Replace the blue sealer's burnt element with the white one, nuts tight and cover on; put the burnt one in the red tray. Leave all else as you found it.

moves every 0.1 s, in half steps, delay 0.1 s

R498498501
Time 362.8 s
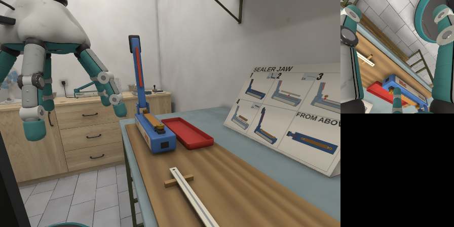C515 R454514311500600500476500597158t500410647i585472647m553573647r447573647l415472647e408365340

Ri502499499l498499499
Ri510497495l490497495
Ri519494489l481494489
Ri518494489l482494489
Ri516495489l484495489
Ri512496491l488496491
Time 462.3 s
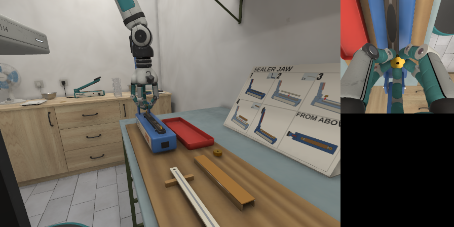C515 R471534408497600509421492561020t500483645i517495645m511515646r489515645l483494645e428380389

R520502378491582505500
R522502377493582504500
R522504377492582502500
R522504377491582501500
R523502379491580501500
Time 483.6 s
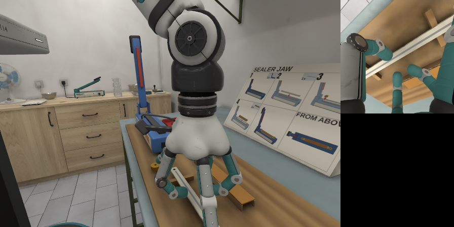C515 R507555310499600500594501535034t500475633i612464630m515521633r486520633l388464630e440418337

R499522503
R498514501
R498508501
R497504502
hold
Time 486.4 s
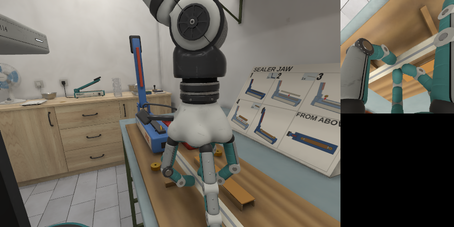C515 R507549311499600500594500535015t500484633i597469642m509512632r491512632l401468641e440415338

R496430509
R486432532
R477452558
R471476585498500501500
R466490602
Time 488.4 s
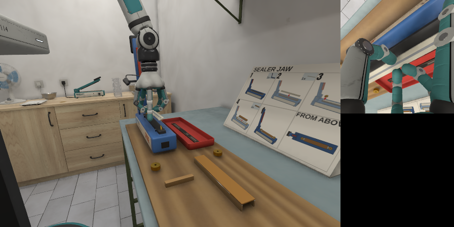C515 R478538399501600497594500534015t500484633i598469642m509512632r491512632l402468641e432385389

R497512499
R499504498
hold
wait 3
R499500494
hold
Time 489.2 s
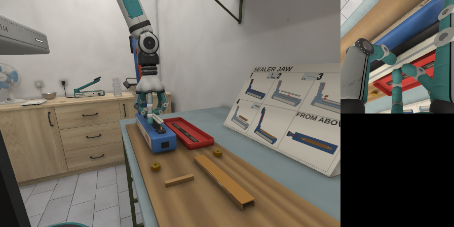C515 R478541399501600497594500535015t500484633i598469642m509512632r491512632l402468641e433387390

Rt500507494r500496499
hold
hold
R499500498
R500502500
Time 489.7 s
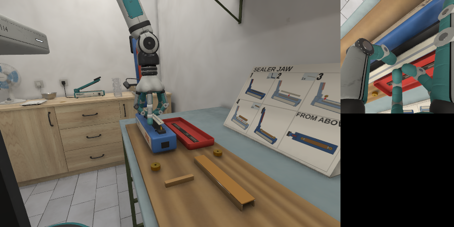C515 R478541399501600497594500534015t500484633i598469642m509512632r491512633l402468641e433387389

R500504500503500501500
R499502498
hold
hold
R499500498
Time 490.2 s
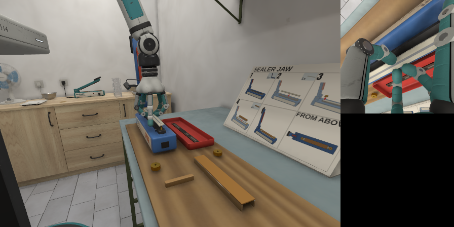C515 R478542399500600498594500535015t500484633i598469642m509512632r491512633l402468641e434388389

Rm501498500r499495498
hold
R499500498499500498500
R499504498
R499506498
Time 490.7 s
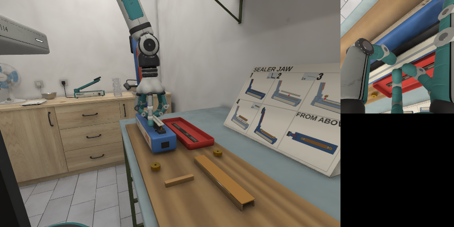C515 R478543399501600498594500535015t500484633i598469642m509513633r491512633l402468641e434388389

R499506498
R499508498
R499510498
R499508498498500501500
R499506498
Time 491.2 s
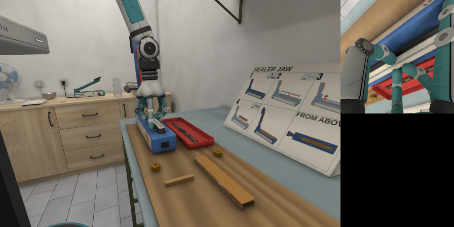C515 R478545399501600498594500535015t500484633i598469642m510513633r491512633l402468641e435390390

hold
R499500498
hold
hold
Rt500504497i501500499m500499499r500498499l499500500
Rt500501500i501500500m500499500r500499500
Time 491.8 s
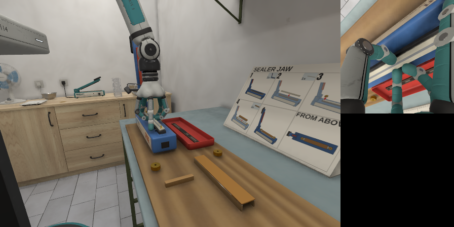C515 R478546399500600497594501535015t500484632i598469642m510513633r491512633l402468641e435391390

Rt500499500m500501500r500501500
Rm501501500r499501500
Rt500498500l501500501
Rt500498500m502501500r498502500l500500501
Rt500494500m503504500r496505500l499499499
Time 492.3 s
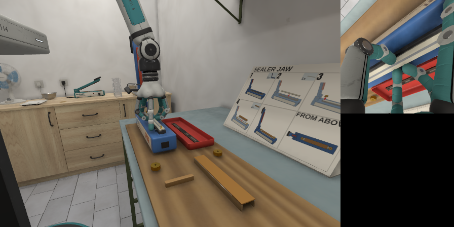C515 R478546399500600497594501535017t500483632i598469641m510514632r490514633l401468641e435391390

Rt500494500i508497494m504505500r496506500l493498494
Ri510496492r497504500l491497493
hold
Ri508497493l488496490
Ri506498495
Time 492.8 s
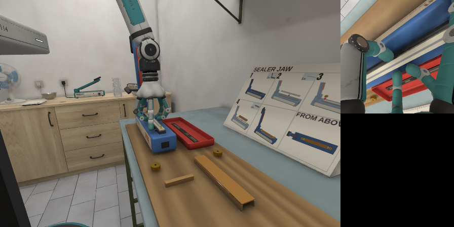C515 R478546399500600497594501535030t500477633i605466636m514518632r486519633l398467639e435391390

Ri505499496
hold
Ri501500499l496499496
R497496499
R497490499
R499478498
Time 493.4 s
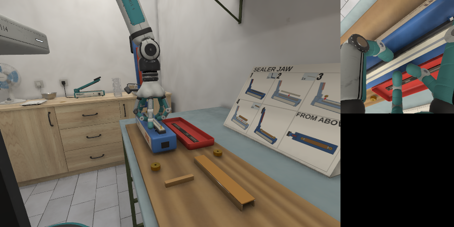C515 R478546399500600497594501535031t500476633i612464630m514519632r486519633l389464631e435391390

R496462498i502499498
R492450498
R488444500
R485448502
R489462502
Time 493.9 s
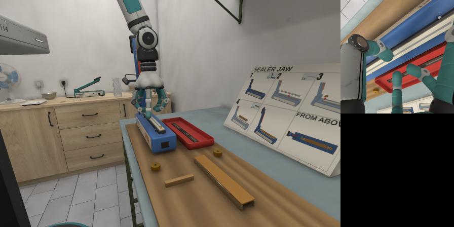C515 R477537399501600497594501535031t500476633i612464630m514519632r486519633l390464631e430383389

R495482499
hold
hold
R499498498
Rt500497502i498500501m501502502r499502502l498499498
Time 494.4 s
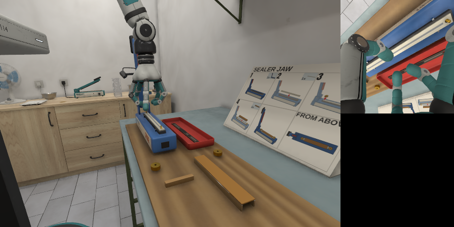C515 R475531400500600497594501535031t500476633i613463629m514519632r486519633l390464631e428379389

Rt500483511i492502506m509514511r490513511l504501503
Rt500460517i483506512m524533517r476533517l514505510
Rt500448512i479507513m531543513r469543512l522507513
Rt500452503i483506509m528538504r472539504l519506510
Rt500470497m519526497r481526497
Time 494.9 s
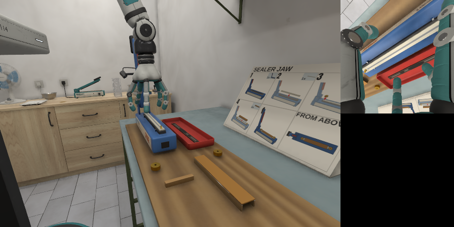C515 R475531400500600497594501535100t500440649i596469643m534547649r466547650l403469642e428379389

Rl504501501
Rt500495499
hold
R500498496502498499500t500508500i497501500m498497500r502498500l503501500
R499498491502492499500t500513500i493502500m496494500r504495500l506502500
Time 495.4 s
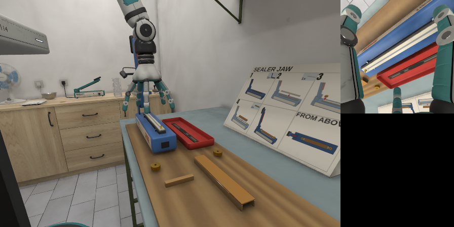C515 R475531400500600497594501535158t500410647i586472647m553572647r447572647l415472647e428379389

R501500483500486500500i491503500m494492500r506492500l509503500
R502500473500478500500t500508500i490503500m494492500r506492500l510503500
R505500465500472500500t500506500i490503500m494491500r506492500l510503500
R505500462501468502500t500505500i490503500m494491500r506492500l510503500
R505500462501466502500t500504500i490503500m493491500r506492500l510503500
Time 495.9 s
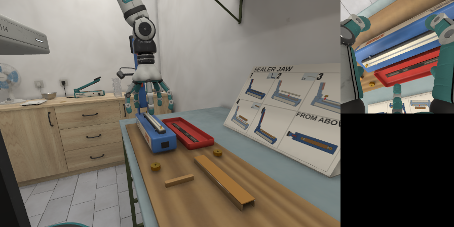C515 R476532394501600498586501552133t500426647i571477647m544560647r456561647l429477647e428379386

R505500462500468500500t500505500i490503500m493491500r506492500l510504500
R502500461500468500500t500506500i490503500m493491500r506492500l510504500
R502500461500466500500t500507500i490504500m493491500r506491500l510504500
R505502462500466500500t500507500i490504500m493491500r506491500l511503500
R505502462498468501500t500508500i489504500m493491500r506491500l511503500
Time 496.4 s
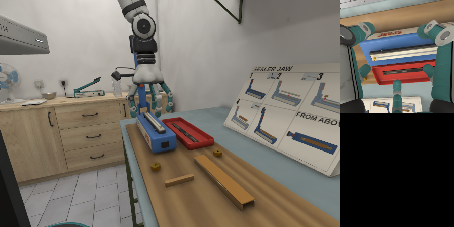C515 R478532385500600498568501574109t500434647i558481647m535548647r464550647l442481647e430379380

R505500462498468501500t500508500i489503500m493490500r507491500l511503500
R504500460500468500500t500508500i489503500m493490500r507491500l511504500
R502500461500468500500t500509500i489504500m493490500r507490500l511504500
R502500461500468500500t500510500i488504500m493490500r507490500l512504500
R503500463500466500500t500511500i488504500m493490500r507490500l512504500
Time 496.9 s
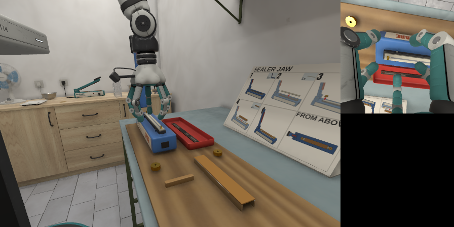C515 R479533374500600498539501592075t500448647i541487647m524533647r474535647l459487647e431380374

R503502463500466500500t500511499i488504499m493490499r507490499l512504499
R505502462500468500500t500511499i489504499m496495499r507490499l511503499
R505500462500468500500t500511500i494502500m497495500r504495500l506502500
R505500462500468500500t500511500i496501500r503496500l504501500
R503500463500468500500t500511500
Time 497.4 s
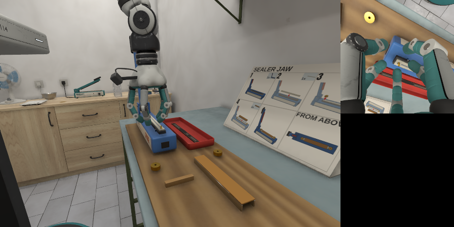C515 R481533364501600499509501600045t500464647i527492647m517523647r483523647l474491647e431381368

R503500463500466500500t500502499i494502498m496496498r504495498l506502498
R503500463500466500500t500501500i499500500m499500500r501499500l501500500
R503500463500468500500t500502500
R503500463500468500500t500502499i499500499m499499499r501499499l501500499
R503500463500468500500t500505498i493502497m496494497r504494497l507502497
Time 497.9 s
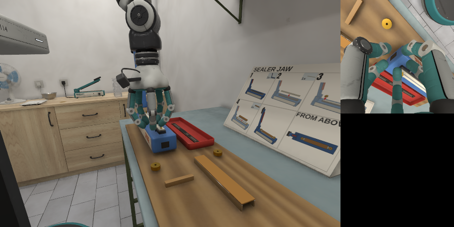C515 R482534355501600499481501598037t500471646i524492646m514520647r485520646l476492646e432382362

R503502463500466500500t500501500i501500500m501501500r499501500l499500500
R503502463500468500500i499500500m500499500r500499500l501501500
R505502465500468500500t500503499i496501498m498497498r502497498l503501498
R502508473500470500500t500507497i490503495m494492495r506492495l509503495
R501516483500472500500t500500501i504499502m502503502r498503502l496499502
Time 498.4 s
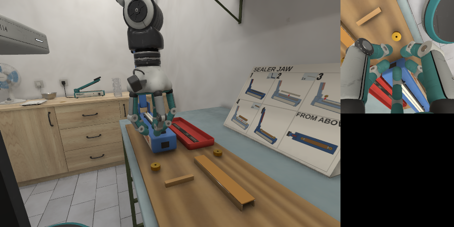C515 R484535344500600500450500587028t500475645i520493644m512517644r488517644l480494644e432384356

R499524491500474500500m504506503r496506503
R498528497500476500500
R498530501500476500500
R498530501499476498500i501500500
R498530501499478498500
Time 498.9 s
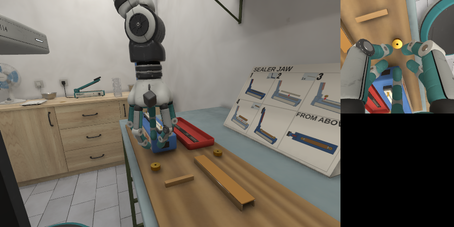C515 R484542343500600500431500572035t500474647i525492647m515521646r485521646l476492647e435390354

R497530499500478500500
R497530499500478500500
R499528498499478498500
R498524501499484498500
R498516501500490500500
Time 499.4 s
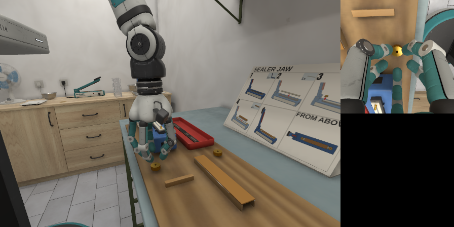C515 R484551343500600500418500557036t500474647i524492646m515521646r485521646l475492647e438397353

R497510499
R497506499
R498504501
hold
hold
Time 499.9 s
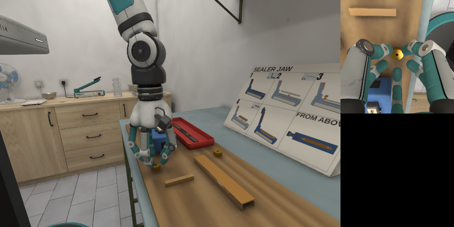C515 R484553343500600500416500554036t500474647i524492646m515521646r485521646l475492647e440399353

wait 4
R498498501
hold
hold
hold
R497506499t500498500i502499500m501501500r499501500l498499500
R496516500
R496522500500498500500
R498520501
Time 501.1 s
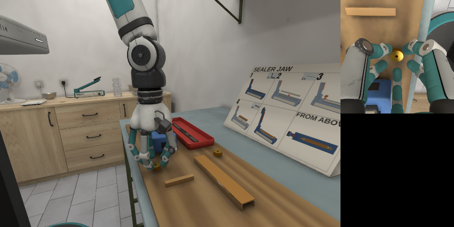C515 R484556343500600500416500554038t500472647i526492646m516522646r484522646l474492647e440401353

R500516500
R498512501
R497506499
hold
hold
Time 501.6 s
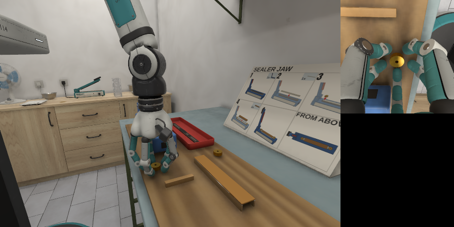C515 R484559343500600500416500554039t500472647i526491647m516522646r484522646l473491647e441405353

Rt500502500i499501500m499499500r501499500l502501500
Rt500506500i495502500m497496500r503496500l505502500
Rt500509500i492503500m495493500r505494500l509503500
Rt500505500i495501500m497496500r503496500l505502500
Rt500505500i495501500m497496500r503496500l506502500
Rt500501499i498500499m499499499r501499499l502501499
Rt500506498i493502497m496494497r504494497l508502496
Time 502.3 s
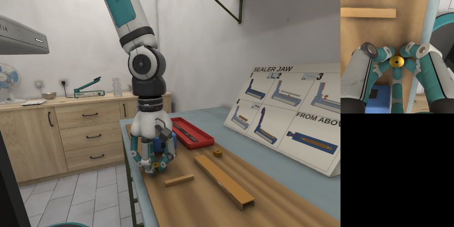C515 R484559343500600500416500554025t500480647i520493647m512517647r488517647l480494647e441405353

Rt500508496i489504494m493491494r506491495l512503494
R498496501t500506497i492503496m495492496r505493496l509502496
R498486501t500507497i491503496m494492495r505493496l510503495
R500474500
R499470498
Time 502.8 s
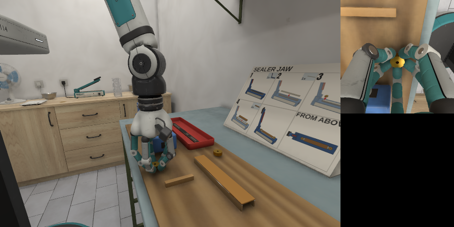C515 R484559343500600500416500554020t500482646i517494646m511515646r489515645l483495646e441404353

R497476499
hold
R498496501
hold
hold
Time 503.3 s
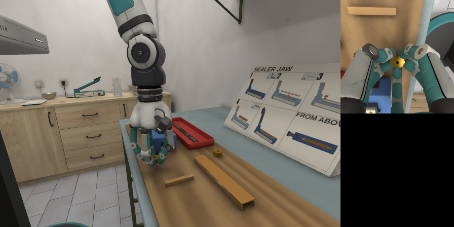C515 R484554343500600500416500554020t500482646i517494646m511515646r489515645l483495646e440400353

R498450501500496500500
R498404504500490500500
R494400525502488499500t500507496i491504495m494491495r506493495l510502495
R487428552503490501500t500508496i489504494r507491495l512502494
R482460587504490502500t500509495i488504493m493489494r507490494l513503493
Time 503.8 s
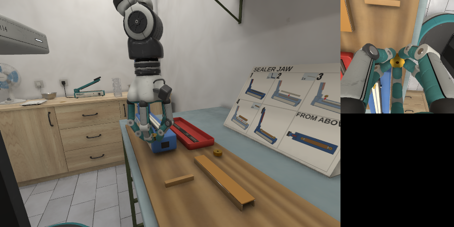C515 R483538347500600500412500548020t500482646i517494646m511515646r490515645l483495646e434388355

R479482613505490501500t500508496i489504494m493490494r506491495l512502494
R474496625507492503500r507491494
R474498628507492503500t500509495i487505493m492489493r508490493l514503493
R474498628508492502500
R474498628507492500500
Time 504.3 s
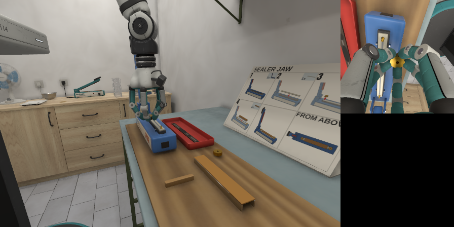C515 R478534374498600504409497541020t500482646i517494646m510515646r490514645l483495646e432381371

R473498626507492500500l513503493
R474498628508492502500
R476500624508492502500
R476502617507492500500
R480506591505494501500
